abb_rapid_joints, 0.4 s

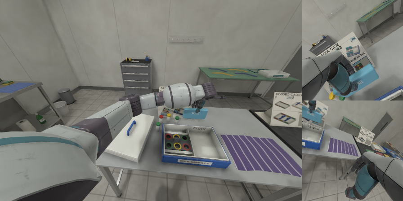R joints 86 102 -82 139 55 -52 51, 461 -425 231, 1 1 -100, 100 0 1, 60, tips 22 18 153, 30 98 155, 6 98 155. L joints 83 31 -66 86 32 -93 78, 860 169 200, 0 0 -100, -84 -55 0, 24, tips 22 -34 153, 29 -78 154, 6 -79 154. Torso joints 524. Base. Head 39 34. Camera 152 55 698, 65 52 -56, 63 -78 0
T_ROB_R: MoveAbsJ [85.6,101.7,-81.9,139.2,54.9,-51.5,50.9], vmax, fine, tool0;
T_ROB_R: g_MoveTo 60.2;
T_ROB_R: Set_thumb [21.7,17.7,153.5];
T_ROB_R: Set_index [29.7,98.4,154.9];
T_ROB_R: Set_middle [5.9,98.2,154.5];
T_ROB_L: MoveAbsJ [83.1,31.2,-65.6,85.9,32.4,-92.8,78.0], vmax, fine, tool0;
T_ROB_L: g_MoveTo 23.9;
T_ROB_L: Set_thumb [21.7,-34.3,152.9];
T_ROB_L: Set_index [28.7,-78.4,154.2];
T_ROB_L: Set_middle [6.0,-78.7,154.3];
Set_torso [524.2];
Set_base [0.0,0.0,0.0];
Set_head [38.9,33.8];

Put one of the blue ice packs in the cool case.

T_ROB_R: MoveAbsJ [85.5,101.7,-82.0,139.1,54.9,-51.4,50.9], vmax, fine, tool0;
T_ROB_R: g_MoveTo 59.6;
T_ROB_R: Set_thumb [21.7,17.9,153.4];
T_ROB_R: Set_index [29.7,98.7,154.9];
T_ROB_R: Set_middle [5.9,98.5,154.5];
T_ROB_L: MoveAbsJ [79.9,40.6,-63.7,101.5,34.7,-98.0,81.1], vmax, fine, tool0;
T_ROB_L: g_MoveTo 9.3;
T_ROB_L: Set_thumb [24.6,-64.4,142.8];
T_ROB_L: Set_index [29.2,-58.7,146.7];
T_ROB_L: Set_middle [6.5,-67.8,150.1];
Set_base [-0.1,0.0,0.0];
